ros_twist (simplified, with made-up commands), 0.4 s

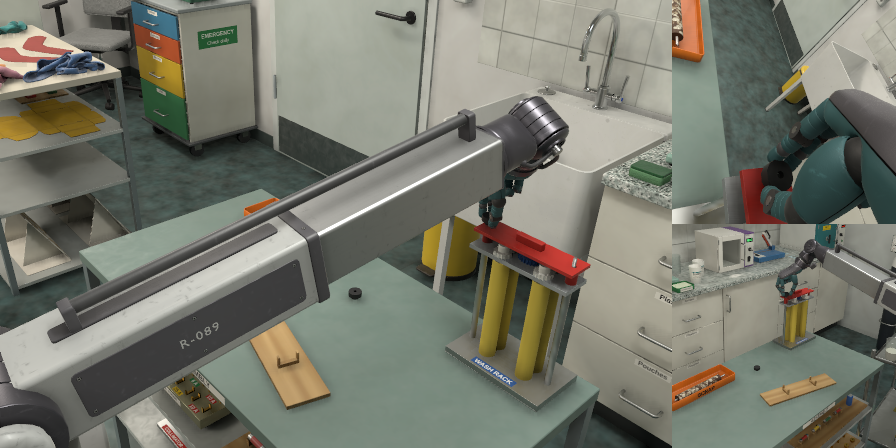R 807 236 276, 1 0 -100, 38 92 1, 19, tips 14 28 122, 24 61 123, 6 64 123, -8 29 64, -17 31 57. Base. Camera 146 -568 818, 37 79 -49, 91 -41 2

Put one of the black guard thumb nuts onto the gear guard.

twist: {linear: {x: 0.000, y: 0.000, z: -0.001}, angular: {x: 0.03, y: 0.03, z: -1.93}}
gripper: {position: 0.004}
thumb: {thumb_x: 0.000, thumb_y: 0.000, thumb_z: 0.000}
index: {index_x: 0.000, index_y: 0.000, index_z: 0.000}
middle: {middle_x: 0.000, middle_y: 0.000, middle_z: 0.000}
ring: {ring_x: 0.000, ring_y: 0.000, ring_z: 0.000}
little: {little_x: 0.000, little_y: 0.000, little_z: 0.000}
cmd_vel: {linear: {x: -0.001, y: 0.000}, angular: {z: 0.002}}
